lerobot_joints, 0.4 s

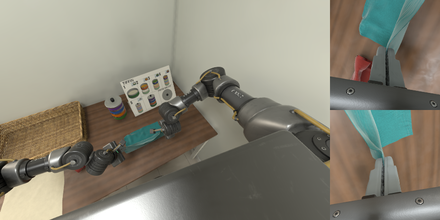R joints 72 18 -114 115 -68 -52 86, 435 -120 145, 41 6 -91, 90 14 42, 2. L joints 52 39 -96 125 -42 -64 66, 396 141 148, 47 -24 -85, -87 -28 -40, 2. Torso joints 927. Base. Camera 119 -22 814, 56 -19 -81, -32 -95 0
{"right_j1.pos": 72.3, "right_j2.pos": 17.7, "right_j3.pos": -114.0, "right_j4.pos": 114.8, "right_j5.pos": -67.9, "right_j6.pos": -52.0, "right_j7.pos": 86.0, "right_grip.pos": 2, "left_j1.pos": 51.7, "left_j2.pos": 38.7, "left_j3.pos": -96.4, "left_j4.pos": 125.3, "left_j5.pos": -42.2, "left_j6.pos": -64.1, "left_j7.pos": 65.8, "left_grip.pos": 2, "t1.pos": 927.4, "forward.pos": 0.0, "left.pos": 0.0, "turn_left.pos": 0.0}

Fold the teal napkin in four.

{"right_j1.pos": 71.0, "right_j2.pos": 19.3, "right_j3.pos": -110.9, "right_j4.pos": 103.2, "right_j5.pos": -59.8, "right_j6.pos": -38.0, "right_j7.pos": 70.5, "right_grip.pos": 3, "left_j1.pos": 52.9, "left_j2.pos": 38.9, "left_j3.pos": -95.0, "left_j4.pos": 115.7, "left_j5.pos": -42.3, "left_j6.pos": -47.7, "left_j7.pos": 61.5, "left_grip.pos": 3, "t1.pos": 927.3, "forward.pos": 0.0, "left.pos": 0.0, "turn_left.pos": 0.0}
